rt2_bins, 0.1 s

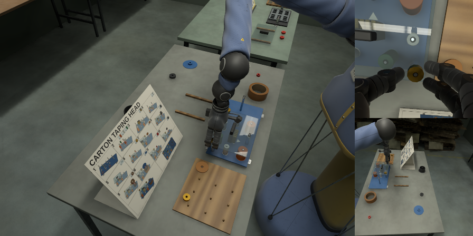R 655 98 98, 0 0 -100, 30 96 0, 30, tips 0 -27 176, 15 26 177, -15 26 178. Base. Camera 760 757 903, 5 -69 -73, -100 -8 0

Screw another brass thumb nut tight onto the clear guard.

0 129 128 128 128 128 164 204 128 128 128 128 127 129 128 128 128 128 128 128
